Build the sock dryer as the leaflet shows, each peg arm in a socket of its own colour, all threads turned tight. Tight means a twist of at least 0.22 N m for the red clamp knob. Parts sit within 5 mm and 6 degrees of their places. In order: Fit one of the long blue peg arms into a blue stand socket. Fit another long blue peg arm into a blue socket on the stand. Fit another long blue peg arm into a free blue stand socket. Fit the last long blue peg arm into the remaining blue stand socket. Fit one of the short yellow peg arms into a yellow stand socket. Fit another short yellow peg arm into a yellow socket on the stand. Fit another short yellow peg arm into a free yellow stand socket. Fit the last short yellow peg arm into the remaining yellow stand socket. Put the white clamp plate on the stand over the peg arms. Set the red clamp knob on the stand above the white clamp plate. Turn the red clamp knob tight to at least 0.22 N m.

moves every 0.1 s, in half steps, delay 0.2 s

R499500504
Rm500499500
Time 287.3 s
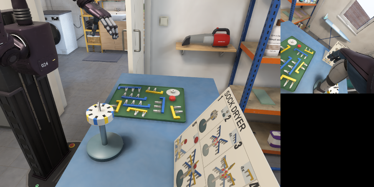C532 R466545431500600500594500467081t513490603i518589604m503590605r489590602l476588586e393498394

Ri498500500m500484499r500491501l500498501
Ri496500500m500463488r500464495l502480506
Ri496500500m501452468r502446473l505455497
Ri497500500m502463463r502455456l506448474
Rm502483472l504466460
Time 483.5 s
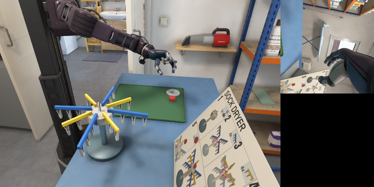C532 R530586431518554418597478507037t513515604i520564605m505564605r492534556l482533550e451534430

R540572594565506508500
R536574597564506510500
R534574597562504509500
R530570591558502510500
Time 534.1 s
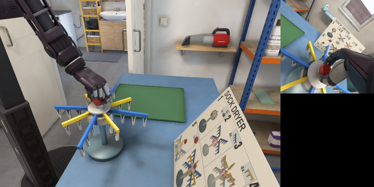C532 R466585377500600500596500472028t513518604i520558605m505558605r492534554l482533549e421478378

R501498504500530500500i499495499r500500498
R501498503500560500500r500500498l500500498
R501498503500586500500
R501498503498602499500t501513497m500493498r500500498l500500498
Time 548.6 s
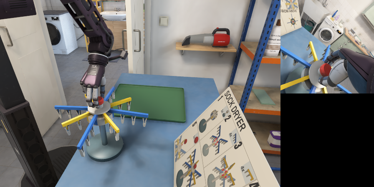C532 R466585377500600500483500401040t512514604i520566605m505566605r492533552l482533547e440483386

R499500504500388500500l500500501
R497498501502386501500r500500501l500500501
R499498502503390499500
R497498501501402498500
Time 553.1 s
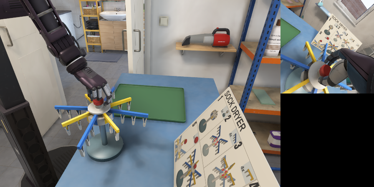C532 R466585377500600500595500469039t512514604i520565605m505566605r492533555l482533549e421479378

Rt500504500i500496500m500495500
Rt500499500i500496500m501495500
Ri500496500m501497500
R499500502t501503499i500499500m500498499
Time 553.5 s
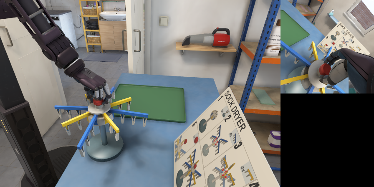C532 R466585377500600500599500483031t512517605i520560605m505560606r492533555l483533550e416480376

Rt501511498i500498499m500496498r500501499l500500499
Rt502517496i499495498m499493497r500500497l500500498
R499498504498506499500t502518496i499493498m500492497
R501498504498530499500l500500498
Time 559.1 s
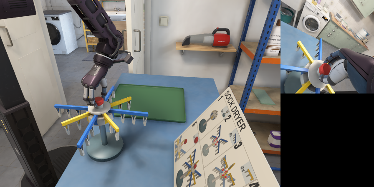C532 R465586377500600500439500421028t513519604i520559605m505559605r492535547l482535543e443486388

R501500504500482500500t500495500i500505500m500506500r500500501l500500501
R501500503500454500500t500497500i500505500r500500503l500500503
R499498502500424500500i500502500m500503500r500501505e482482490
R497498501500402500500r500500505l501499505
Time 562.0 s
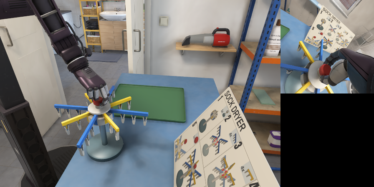C532 R466585377500600500577500437028t510518604i520557605m505558605r492534551l483533546e428478381

R499500504497614501500
R499500504498614499500i499492498r500501499l500501499
R501500504500612500500
R501498504500600500500
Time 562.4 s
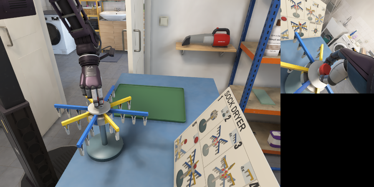C532 R466586377500600500511500401027t512518604i519558605m505558605r492534549l482533544e437482385

R501498504500582500500t502512497i500494498m500495498
R501500504500550500500t501504499i500498499m500498499
Rt500499500i500501500m500501500
R501498504500502500500t501496500i499503500m500502500
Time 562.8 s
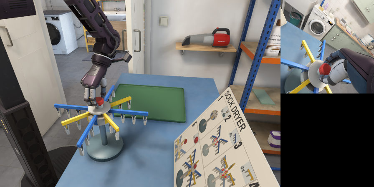C532 R466586377500600500446500416028t512519604i520559605m505559605r492534548l482534543e442486387

R501498504500492500500t501495500i499505500m500504500
R499498504500468500500t502495500i500506500m500505500r500500502l500500502
R499500504500440500500t501497500i500504500r500499505l500499503e486490491
R497500503500414500500t501499500i500501500m500502500l500499505
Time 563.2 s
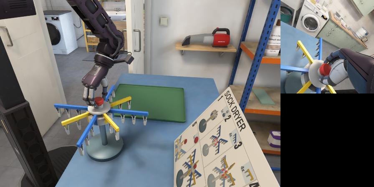C532 R466586377500600500440500420034t512516604i519562605m505562605r492534548l482534543e442487388

R497498501498398499500
R497498501500392500500r500500502l500499503
R499498504500390500500r500500502l500500501
R501498504500390500500l500500501e464480482
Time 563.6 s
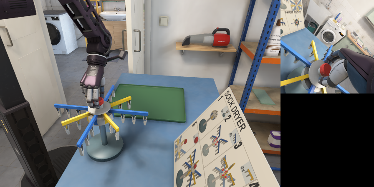C532 R466586377500600500490500401040t513513604i519565605m505566605r492533553l482533548e439483386

R501498504500390500500
R499498502501388498500
R497498501503392499500
R497498501502402501500
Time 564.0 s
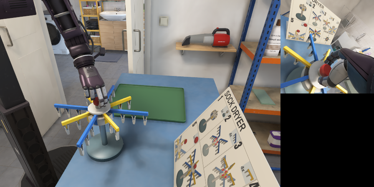C532 R466586377500600499561500421040t513513604i519565605m505566605r492533555l482533549e433479383

R497500501500418500500t500505500i501496500m500495500
R498500499498450499500
Ri500496500m500495500
Rt500504500i500496500m500495500
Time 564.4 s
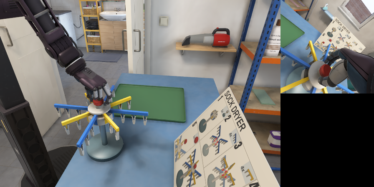C532 R466586377500600500597500477039t513514604i520564605m505565605r492533555l482533549e419480377

R501498504500502500500t500499500i500496500m500495500
Ri500496500m500498500
Rt500499500i500498500m500501500
Rt500507499m500497499
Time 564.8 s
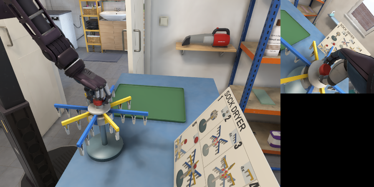C532 R466586377500600499599500485030t513517604i520559605m505559605r492533555l482533549e416481376

Rt501513498i499495499m500494498r500500498l501500498
Rt501518496i499492498m500491497
Rt502525493i498487496m500487495r500500497
R501500503t502527491i498485495m499485494l500500498
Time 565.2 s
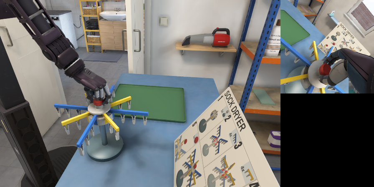C532 R466586377500600500599500485029t513518604i520559605m505559605r492533555l482533549e416481376

R501498503500508500500t501523493i498488496m499487495r500500498
R501498503500522500500r500500498l500500498e530490512
R501498503500536500500i499489497m500488496r500500498l500501498
R499498502500546500500r500500498
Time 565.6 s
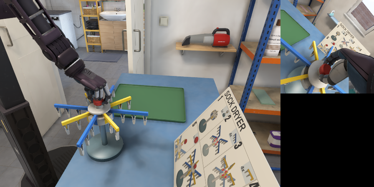C532 R466586377500600500599500483026t513519604i520557605m505558605r492533552l482533547e416481376

R499498502500552500500t503525492m500487495r500500498l500501498
R499500502498556499500t505525492r500501498
R499500502498556499500t505523493i498490497m499487495
R497498501498556499500l500501499
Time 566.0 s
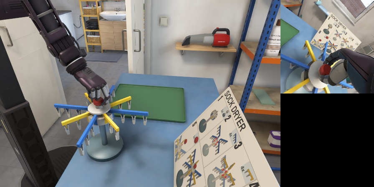C532 R466586377500600501590500456026t510519604i521556605m505558605r492533549l482534544e425478379

R497498501500552500500t506525492r499501499
R497500501499546502500t506528490i498488496m500485494e531502514
R497498503500534500500t507531488i498486496m500483493
Rt507533486i497485495m499482492r500501499
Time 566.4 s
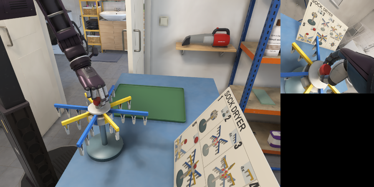C532 R466586377500600500567500426026t510519604i520556605m505558605r492534548l482535543e431479382

Rt508532487
Rt509532487
hold
R496498501499502502500
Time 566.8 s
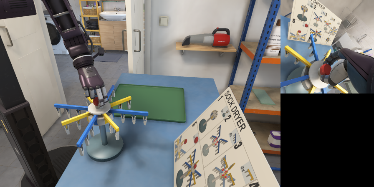C532 R466586377500600500555500417025t510520604i520556605m505559605r492535547l482535543e434479384

R497498501499508502500
R497498501500516500500
R497498501500524500500
R497498501500528500500
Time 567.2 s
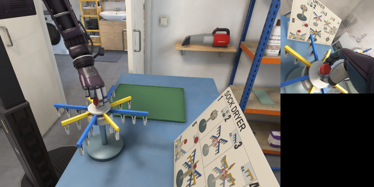C532 R466586377499600500554500416026t511520604i519557605m504559605r492536547l482535543e434479384

R497498501500526500500
R497498503498522499500
R497498503498514499500t509532487r500501500
hold
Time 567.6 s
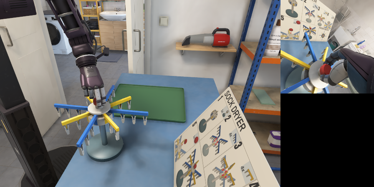C532 R466586377500600500539500408026t510520604i519557605m504559605r492536547l482535543e436479385

hold
R497498503500508500500
R497498503500514500500
R497498503500518500500
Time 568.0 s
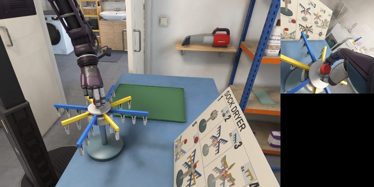C532 R466586377500600500534500406025t510520604i519557605m505559605r492536547l482535543e437480385

R497498503500518500500t510532487
hold
hold
R497498503500502500500
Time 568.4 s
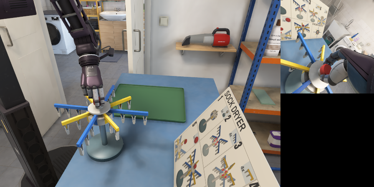C532 R466586377500600500524500403025t511520604i519556605m505559605r492536547l482535543e437480385

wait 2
Rt505517495i499492498m500490497
R497498503500500500500t499500500i500500501m500499500
Rt500498500i500502500m500502500
Rt500496500i500504500m500504500
Rt501491499i500509499m500509499r500500501l500500501
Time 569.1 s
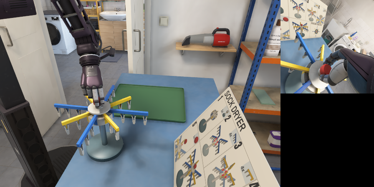C532 R466586377500600500523500403027t511519604i520557605m505559606r492536547l482535543e438481385

R499498504t502492500i500510500r500497503l500500503
R501494504t501496500i500506500m500503500r500499504l501498503
R501486503r500498504l501498505
R499466502t500502500i500499500r500499505
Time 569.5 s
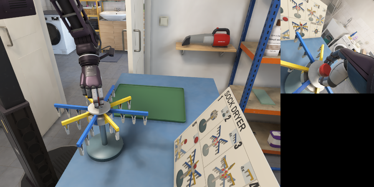C532 R466585377500600500523500403042t512511604i520565605m505567605r492536548l482535544e437480385

R499446502r500499504l500499503
R499422504r500500503
R499408504l500500501
R499404504l500500501
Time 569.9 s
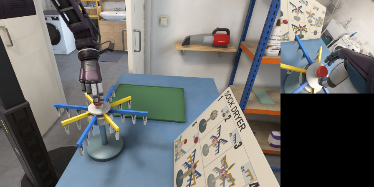C532 R466580377500600500523500403043t512512604i520567605m505567606r492533554l482533549e434476384

R501412504
R501432503
R501456503
R501478503
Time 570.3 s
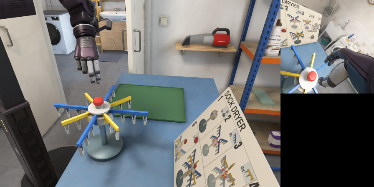C532 R466561377500600500523500403042t512512604i520567605m505567606r492534555l482533550e424463385

hold
hold
R499500504
hold
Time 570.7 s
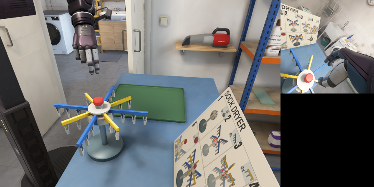C532 R466555377500600500523500403042t512512604i520567605m505567606r492534555l482533550e421459386

hold
hold
hold
hold
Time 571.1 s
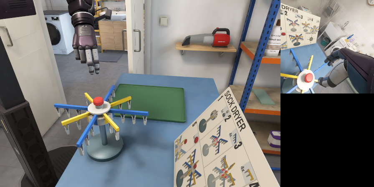C532 R466556377500600500523500403042t512512604i520567605m505567606r492534555l482533550e421459386

hold
hold
hold
hold
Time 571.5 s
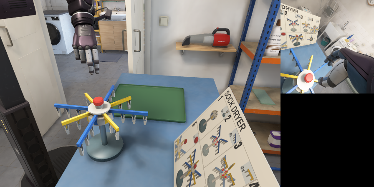C532 R466556377500600500523500403042t512512604i520567605m505567606r492534555l482533550e421459386

done
